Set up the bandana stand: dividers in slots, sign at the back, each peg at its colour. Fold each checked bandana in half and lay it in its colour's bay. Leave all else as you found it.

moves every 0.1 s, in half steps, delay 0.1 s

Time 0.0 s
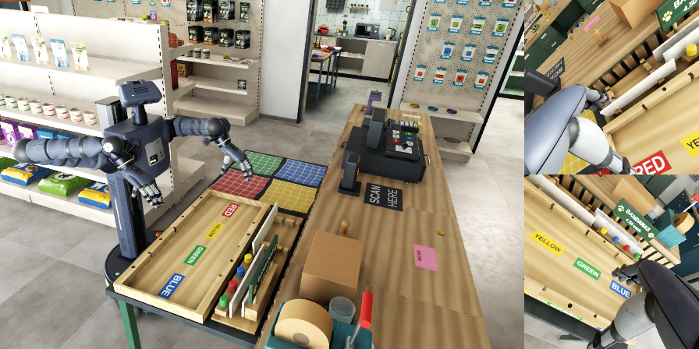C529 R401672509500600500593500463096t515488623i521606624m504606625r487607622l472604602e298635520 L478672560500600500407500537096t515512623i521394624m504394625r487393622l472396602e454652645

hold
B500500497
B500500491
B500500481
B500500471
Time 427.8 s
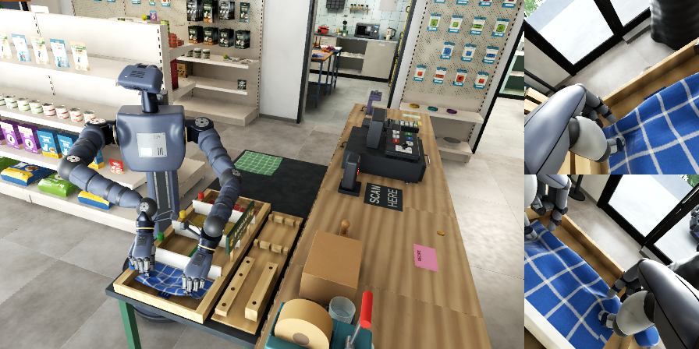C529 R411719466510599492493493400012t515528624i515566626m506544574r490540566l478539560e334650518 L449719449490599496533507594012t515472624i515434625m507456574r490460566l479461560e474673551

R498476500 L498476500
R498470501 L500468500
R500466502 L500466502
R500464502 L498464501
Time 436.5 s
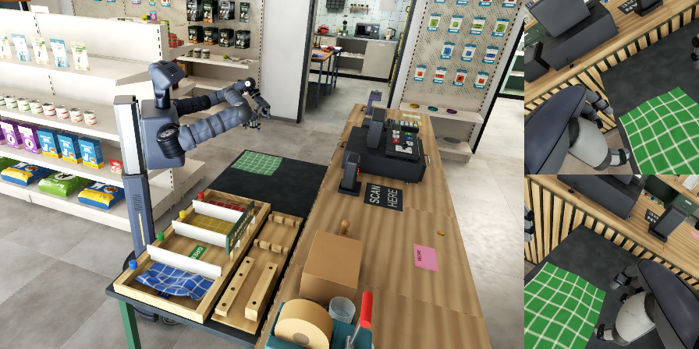C529 R493670689506598518594500467038t515510624i515583626m506544574r490540566l478539560e481620610 L507669728494598483405500532038t515489624i515417625m507456574r490460566l479461560e417657758

R500550498 L500550498
R500564498 L500564498
R503574497 L503574497
R503578497500500498500e514562503 L501578496
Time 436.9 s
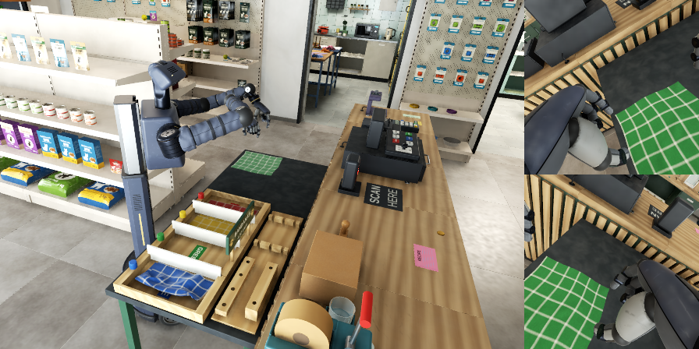C529 R493680688506598518594500467038t515510624i515583626m506544574r490540566l478539560e483626610 L507679728494598483405500532038t515489624i515417625m507456574r490460566l479461560e415662758

R501578496e514576503 L501578496
R500578498e509576504 L501578496
R502578499e505576503 L501578496
R500578498499500498500e502586500 L501578496e486528497
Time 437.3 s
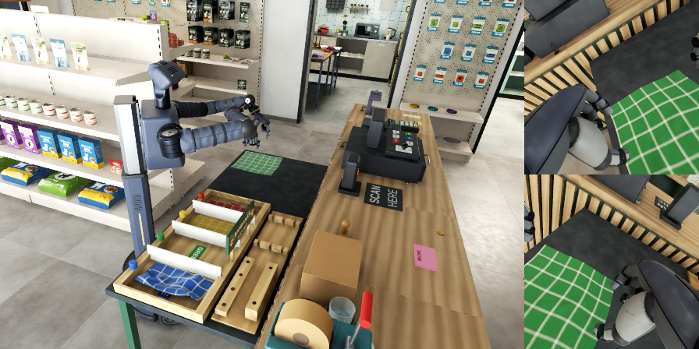C529 R493696688507598518594499467038t515510624i515583626m506544574r490540566l478539560e486640611 L507696727494598483405500532038t515489624i515417625m507456574r490460566l479461560e412669758

R501576496e499588498 L501578496e489524495
R501574496e494578499 L501574496
R501570496e494570492 L501570496500502498500
R500558498e491558496 L500558498
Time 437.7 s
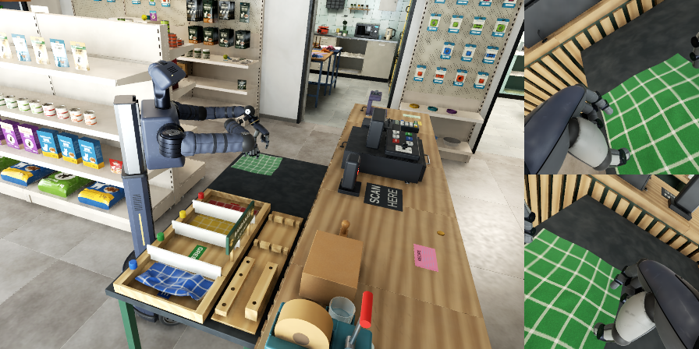C529 R494713687508598517594498467038t515510624i515583626m506544574r490540566l478539560e485658610 L507713727494598483405500532038t515489624i515417625m507456574r490460566l479461560e410675757

R500546498e490548498 L500548500
R500534500e492534498 L500534500
R500526500e492532498 L500526498
R500518500e494522499 L500518500
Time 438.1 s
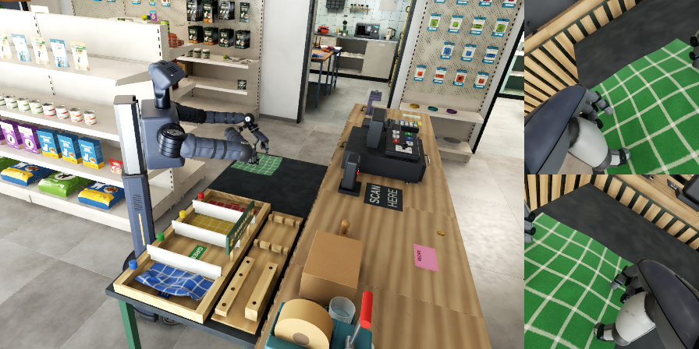C529 R494724687508598517594498467038t515510624i515583626m506544574r490540566l478539560e484668610 L508724726495598483406501533038t515489624i515417625m507456574r490460566l479461560e410679755

R500516500e496512501 L500514500
R500512500e498506501 L500510500
R498508500e500502502 L500508498
R500504498 L498506500
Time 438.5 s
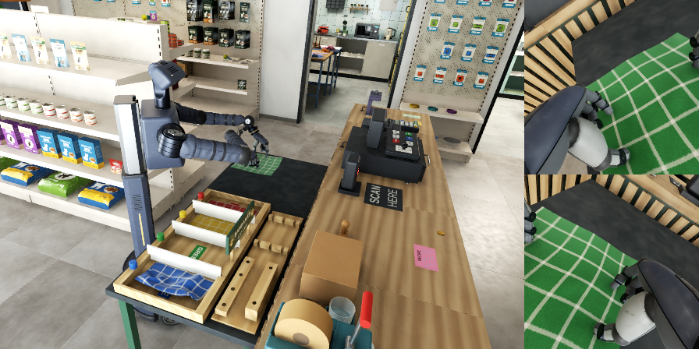C529 R494727687508598517594498467038t515510624i515583626m506544574r490540566l478539560e483672609 L508727726495598483406501533038t515489624i515417625m507456574r490460566l479461560e410681754

R500506498 L498508500
hold
hold
Rt500505500i500495500 Lt500493500i500505500
hold
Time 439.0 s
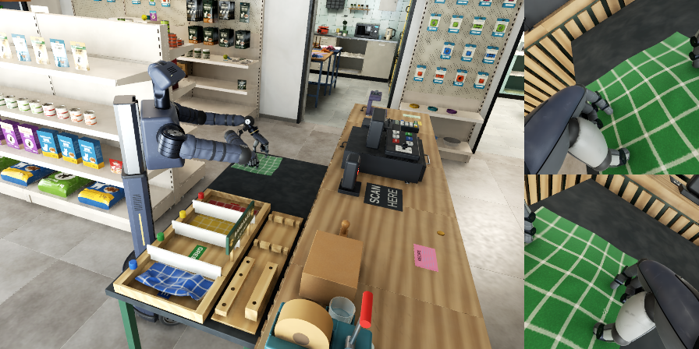C529 R494727687508598517594498467038t515510624i515583626m506544574r490540566l478539560e483672609 L508727726495598483406501533038t515489624i515417625m507456574r490460566l479461560e410681754

Lt500494500i500505500
Rt500505500i500495500 Li500505500
Ri500495500 Li500505500
Rt499500500i500495500 Lt501500500i500505500
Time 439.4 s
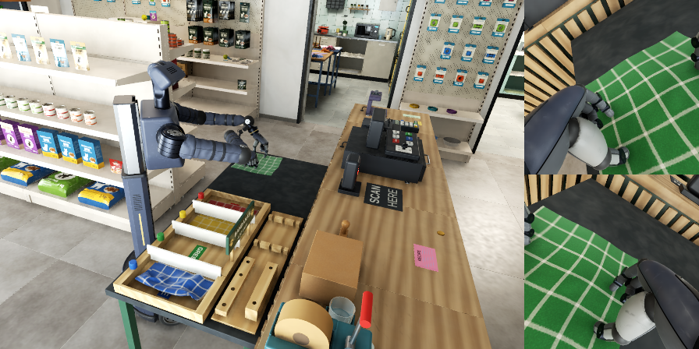C529 R493727687508598517594499467034t516512624i515578626m506544574r490540566l478539560e483672609 L507727727495598483406500533033t515488624i515423625m507456574r490460566l479461560e410681754

Ri500494500 Li500505500
Ri500494500 Lt501500500i500505500
Ri500494500 Lt500499500i500505500
Ri500494500 Li500505500
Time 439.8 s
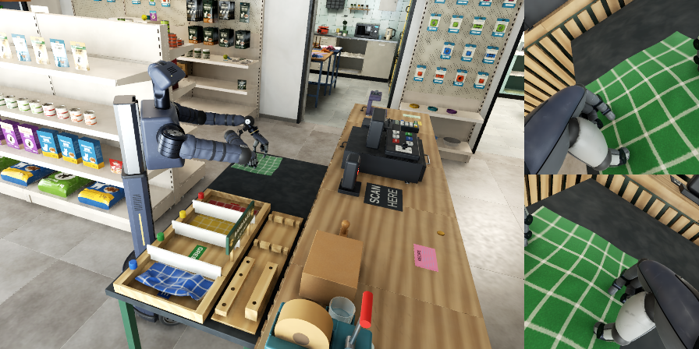C529 R494727687508598518594499467031t515511624i515571626m506544574r490540566l478539560e483672609 L508727726495598483406500533031t515489624i515429626m507456574r490460566l479461560e410681754

Ri500494500 Li500506500
Ri500494500 Li500506500
Ri500494500 Li500508499
Ri501493500 Li501509499
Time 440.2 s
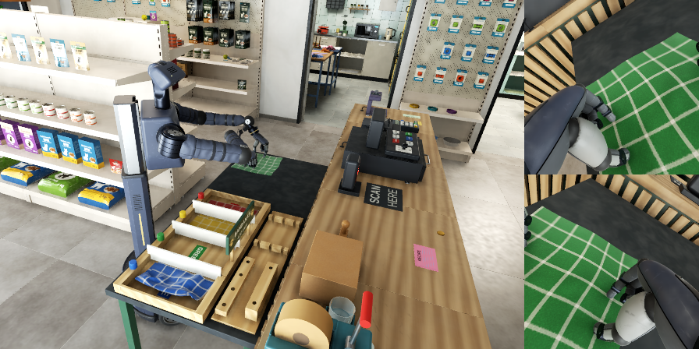C529 R494727687508598518594499467028t515511624i515564626m506544574r490540566l478539560e483672609 L508727726495598483406501533031t515489624i515431626m507456574r490460566l479461560e410681754

Ri501492499 L498508501500500502500t500490499i501511497m500500499r500500499l500500499
Ri501491499 Lt501481498i502515495m500500497r500500497l500500497
Rt500511499i501489496m500500499r500500499l501500499 Lt501474496i503519493l501500497
Rt501519498i503485494m500500497r500500497l501500497 Lt501476496m500500497r500500497
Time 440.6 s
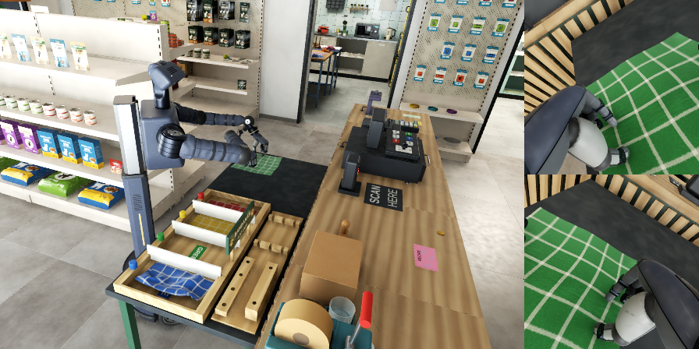C529 R494727687508598517594498467024t515511624i516557626m506544574r490540566l478539560e483672609 L507727727495598483406500533021t515486624i516444623m507456573r490460565l479461559e410681754

Rt502526495i504481491 Lt501483496i502510496m500500497r500500497l501499498
Rt501523496m500500497r500500497l501500497 Lt501488497i501507498m500500497l500500498
Rt501515497i502491497m500500497r500500497l501501497 Lt501488497i501508498m500500497r500500497l500500498
Ri501491497m500500497 Lt501487496i502509497m500500497r500500497l500500498
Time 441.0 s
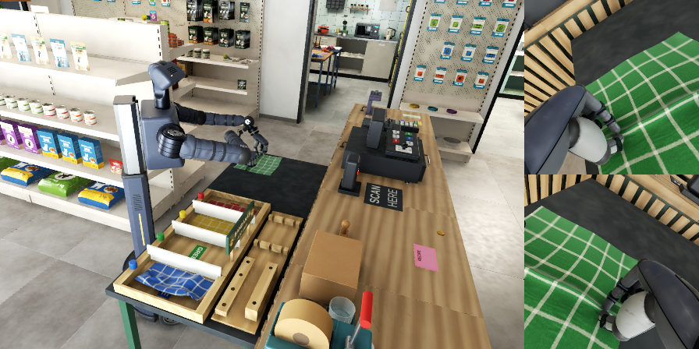C529 R493728687508598517594498467000t516528623i519541620m506544571r490540563l479539557e483672609 L508727727495598483406501533000t516469622i518455620m507456569r491460561l479460555e409681754

Rt501515496i502490496m500500497r500500497l500500498 Lt501486496i502511496m500500497l500499498
Rt500517495i502489495m500500497r500500497l500500498 Lt501485496i502513495m500500497r500499497l500499498
Rt500519495i502488494m500500497l500500498 Lm500500497l500499498
Rm500500497r500501498l500501498 Lt501486496i502513495r499499498
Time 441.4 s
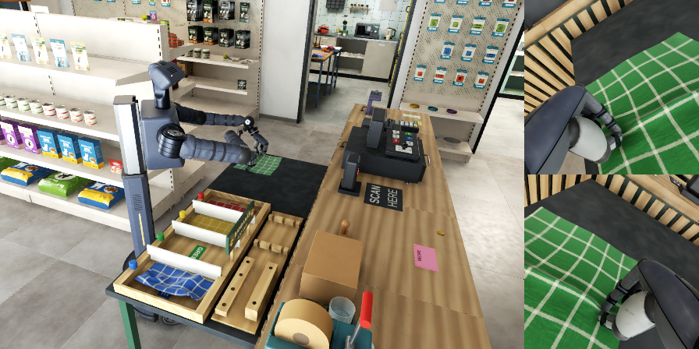C529 R494727687508598517594498467000t516527624i519540621m506544567r490540560l479539554e483672609 L508728726495598483406501533000t516465622i518457622m507456565r491460558l479460553e410681754

Rt501523494i503488493m500500497r500501498 Lt499500502i498494503m499501510r499501509l500502507
Rl500501499 Lt500498502i499496501
Rt501520495i502492496 Lt500506502i497480503
Rt500506498i499510503m500500504r500499502l500500503 L500506502t500516501i497474502r500500502
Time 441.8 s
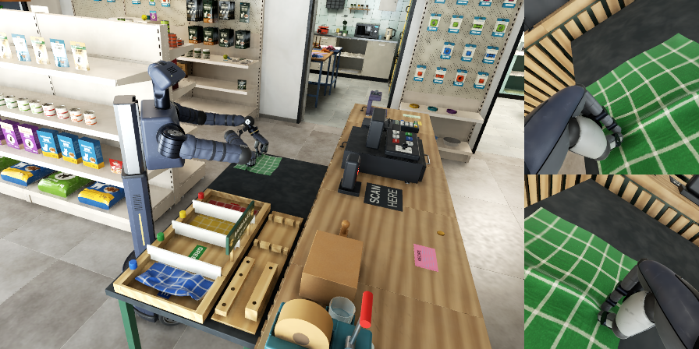C529 R494727687508598517594498467000t516528624i519539621m506544564r490541557l479540552e483672609 L508727726495598483406501533000t515466624i518454624m506457572r490461564l479461557e410681754

Rt499492500i497528505m500501507r500499506l500499504 Lt500527500i498471501r500499500
Rt499487500i497536504m500500508l500498507 Lt500529499i499476499
R500504500t499483501i497533501m500500506 Lt500525498i500482498
Rt499483500i498523499m500499504r500500502 Lt499519498i499493499
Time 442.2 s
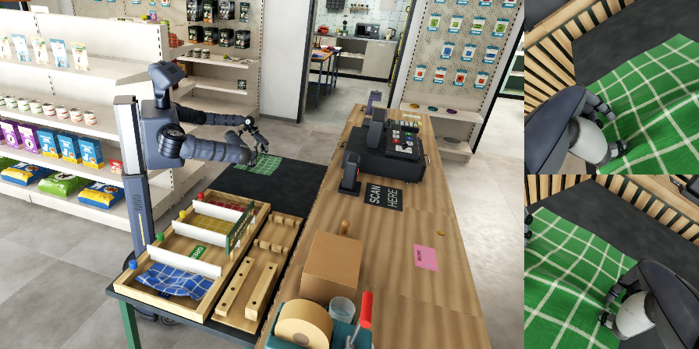C529 R494727687508598517594498467012t516526624i516561625m506544570r490540562l478539556e483672609 L508727726495598483406501533026t516482624i515425626m506457575r490460566l478461559e410681754

Rt499485500i499515499m500500502r500500502 Li500501500
Rt499485500i499514499 Lt499505499
Rt499488500r500500502 Lt499504501i500503501
Lt499491502
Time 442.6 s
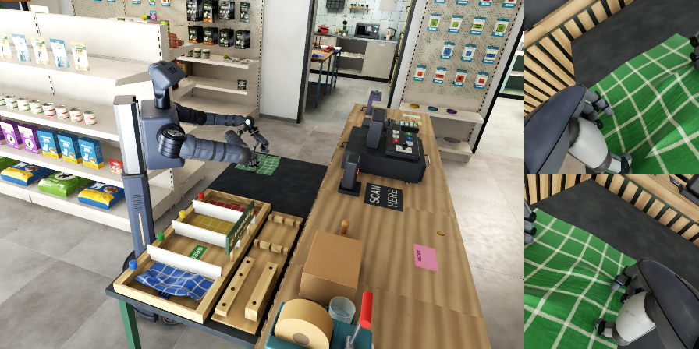C529 R494727687508598517594498467031t515516624i515580624m506544574r490540565l478539559e483672609 L508727726495598483406501533044t516497622i515418625m506457575r490460566l478461559e410681754

Ri500497501r500501501 Lt500492502i501509500m500500499r500500499
R498504501t499498500i500496501 Lt500483501i502516498m501500497r500500497l501499498
Rt500511500i501487501m500500498r500501499l501501499 Lt500476498i502522495
Rt501521499i502481499m500500497r500500497l501501497 Lt500475497i502518495m500500497r500500497l501499497
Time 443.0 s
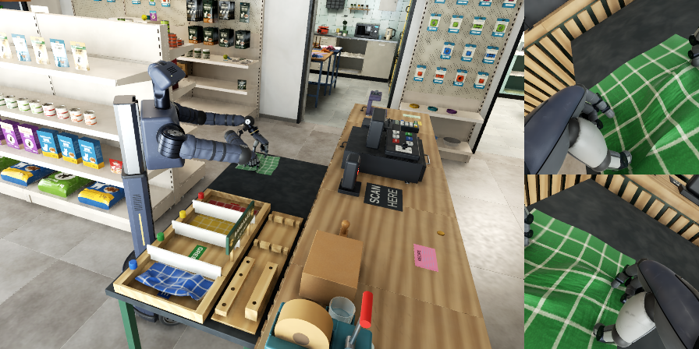C529 R494727687508598517594498467040t515510624i515584625m506544574r491540566l478539559e483672609 L508727726494598483406500533036t516493624i516427625m506457573r490460565l479461559e410681754

Rt502525497i502479497m500500497 L502506499t498497500i498486502m500500502r500500502l500500502
Rt500499500i500505500m500500502r500500501l500500502 Lt498508501i498480504r500500502l500500502
Rt499488501m500500502l500500502 Lt498512501i498482503
Rt499482502m500500502 Lt498512500r500500502l500500501
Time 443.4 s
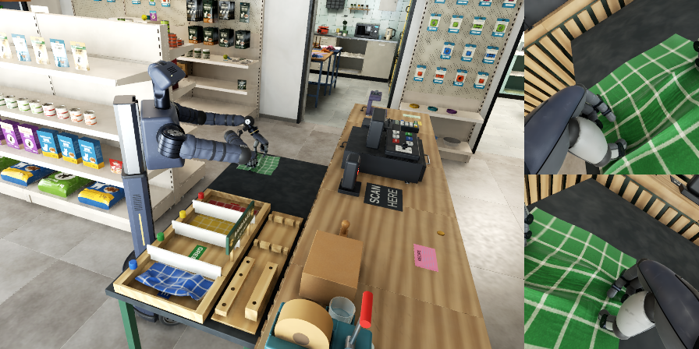C529 R494728687508598517594498467012t516528623i516566624m506544571r491540564l479539557e483672609 L508727726495598483406501533021t516478624i515427625m506457573r490460565l479461559e410681754

Rt498484501m500500501l500500501 Lt499511500i500498500
Rt498486501 Lt499510500r500500501
R495504503t498488500 L497506503
Rt499490500 L497506503t499508501
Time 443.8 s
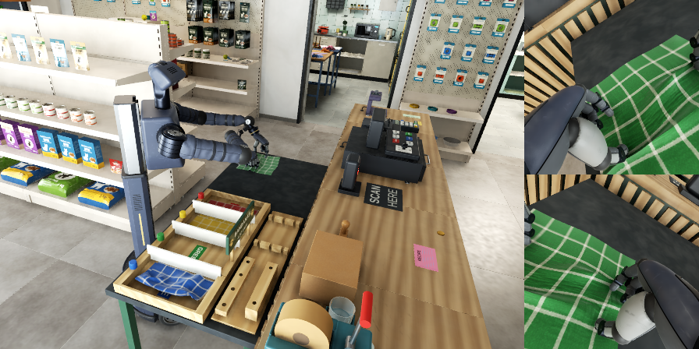C529 R494727687508598517594498466031t515515624i515579625m506544574r491541566l479539559e483671609 L508727726495598483406501533031t515485624i515421625m507457574r490460566l479461559e410681754

Rt499491500 L497504503
R496502501t499493500 L495502503
R496500501t499494500
R498498501t499496500 L498500501t499504500
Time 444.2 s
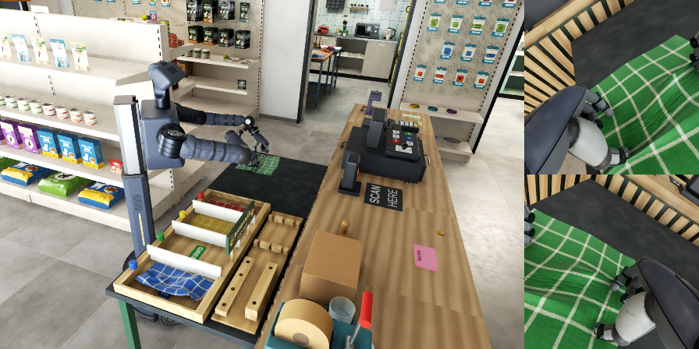C529 R494727687508598517594498467036t515510624i515579625m506544574r491541566l479539560e483671609 L508727726495598483406501533035t515489625i515421625m507457574r490460566l479461559e410681754

R500496500t499499500 L500498500t499503500
R500494500t500504500 L500496500t499501500
R502492499t501507500 L502492500t500498500
R502488499 L502488499t500495499
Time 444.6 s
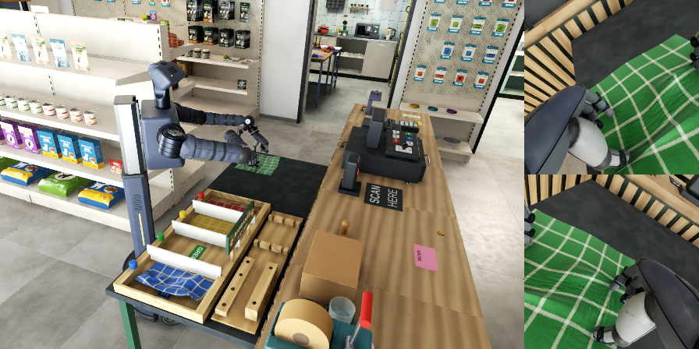C529 R494727687508598517594498467039t514507624i515579625m506544574r491541566l479539560e483671609 L508727726494598483406500533037t514491625i515421625m507457574r490460566l479461559e410681755

R502486499t501504500 L502486499
R502486499t500502500 L505484497t501497500
R504486499 L504484499
R504486499 L504486499
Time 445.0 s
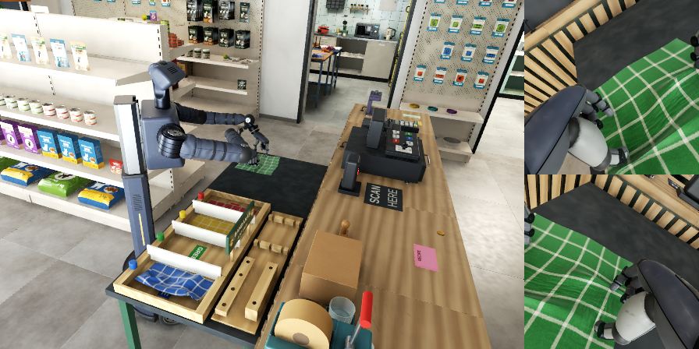C529 R494724687508598517594498467033t515514624i515579625m506544574r491541566l479539560e483670609 L508724726495598483406501533033t515487624i515421625m507457574r490460566l479461559e410680755

R504488499 L502490499t500499500
R502492499 L502492499
hold
L500498498
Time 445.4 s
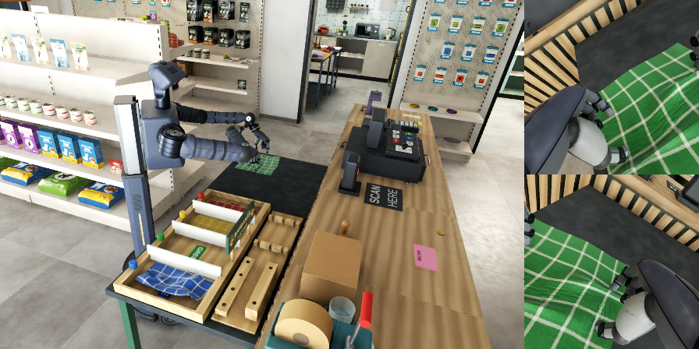C529 R495722687508598517594498467033t515514624i515579625m506544574r491541566l479539560e484669609 L509722726495598483406501533032t515486624i515421625m507457574r490460566l479461559e411679755

hold
hold
hold
R502500499500502500500t500505500i499496500
R507500497
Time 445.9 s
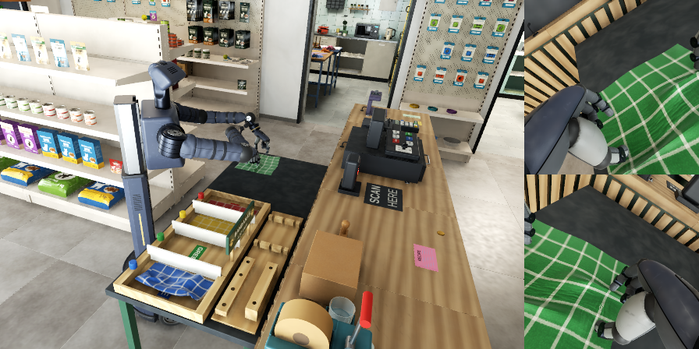C529 R495721687508598517594498467032t515514624i515579625m506544574r491541566l479539560e484669609 L509721726495598483406501533032t515485624i515421625m507457574r490460566l479461559e411679755

R511498496500502500500i500496500
R516498493500502500500t501504500i501496500
R518498492500504500500t500501500i500499500
R520500492t500507499i500493499m500500499l500500499
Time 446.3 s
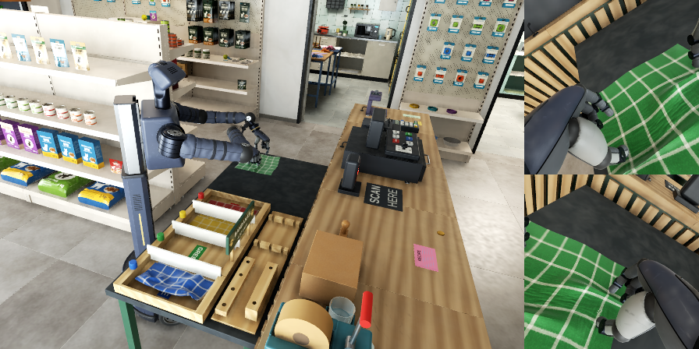C529 R498721686508598517594498465024t515520624i515574625m506544574r491541566l479539560e484669608 L509722726495598483406501533032t515485624i515421625m507457574r490460566l479461559e411679755

R518500492500504500500t500499500i500501500m500500501l500499500
R516502493m500500501
R509508496m500500501
R505512497
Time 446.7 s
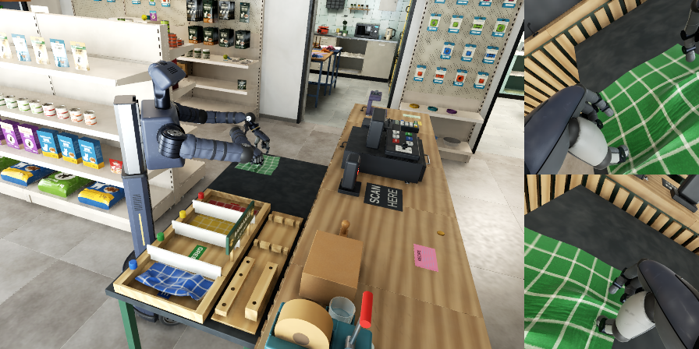C529 R502722684509598517593498463024t515520624i515574625m506544575r491541566l479539560e485669606 L509722726495598483406501533032t515485624i515421625m507457574r490460566l479461559e411679755

R502514499l500501500
R502516499e499500504
R500516500
R500514500
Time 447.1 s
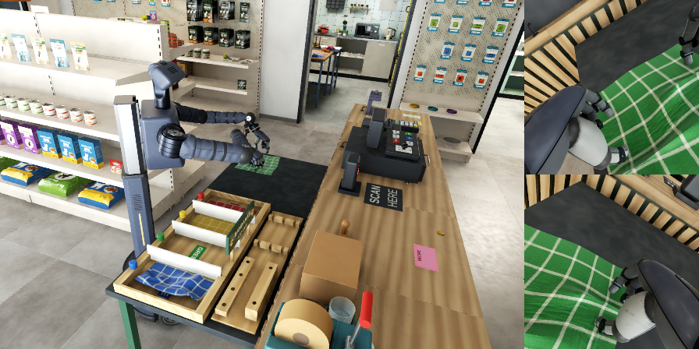C529 R502725684509598516593498463025t515519624i515574625m506544575r491541566l478539560e485670606 L509721726495598483406501533032t515485624i515421625m507457574r490460566l479461559e411679755

R498512500
R498508500
hold
R500500500
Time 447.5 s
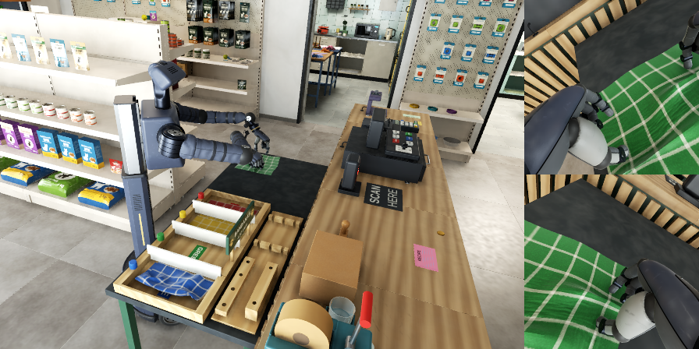C529 R502727684509598516593498463025t515519624i515574625m506544575r491541566l478539560e484670606 L509722726495598483406501533032t515485624i515421625m507457574r490460566l479461559e411679755

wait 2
Rt500505500i500497500
hold
Rt500505500i500497500
Rt500504500i500497500
Rt500504500i500497500
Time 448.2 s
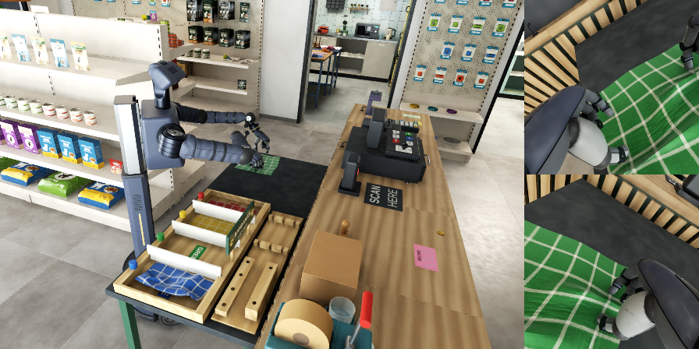C529 R502727684509598516593498463019t515524624i515572625m506544575r491541566l478539560e484670606 L509722726495598483406501533032t515485624i515421625m507457574r490460566l479461559e411679755

Rt500504500i500497500
Rt500504500i500497500
Rt500504500i500497500
Rt499504500i499497500
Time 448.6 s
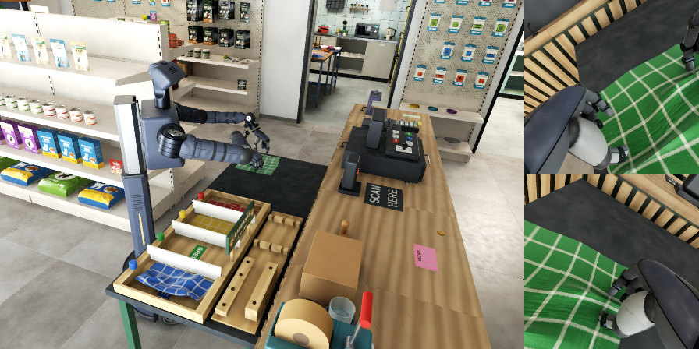C529 R502727684509598516593498463013t515528624i516568625m506544575r491541566l478539560e484670606 L509722726495598483406501533032t515485624i515421625m507457574r490460566l479461559e411679755

Rt499504500i499497500
Rt500504500i500497500
Rt500504500i500496500
Rt500504500i500496500
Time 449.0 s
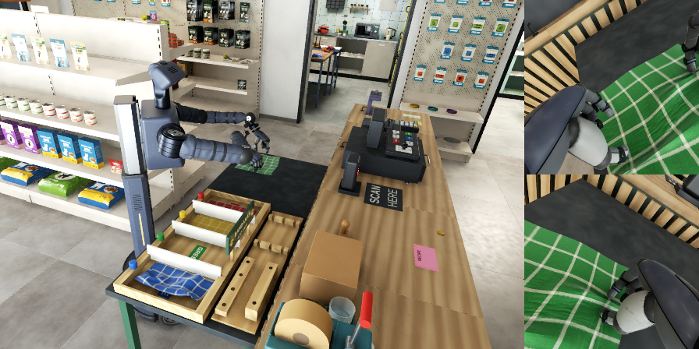C529 R502727684509598516593498463006t515533624i515565625m507544574r491541566l478539560e484670606 L509722726495598483406501533032t515485624i515421625m507457574r490460566l479461559e411679755

Rt500504500i500496500
Rt500504500i500496500
Rt500504500i500496500
Rt500504500i501496500
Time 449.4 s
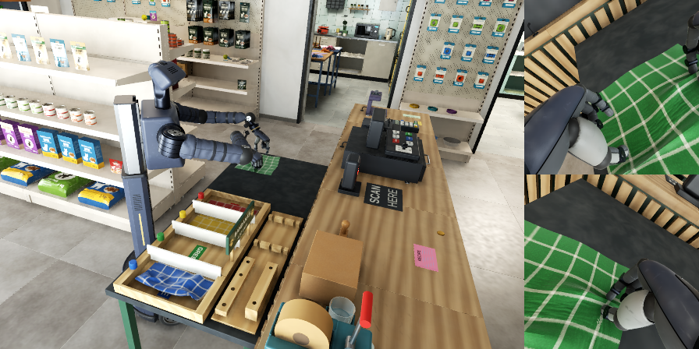C529 R502727684509598516593498463000t515538624i516560625m507544575r491541566l478539560e484670606 L509722726495598483406501533032t515485624i515421625m507457574r490460566l479461559e411679755

Rt500504500i501496500
Rt500505500i501496500
Rt500505500i500495500
Rt500505500i500494500
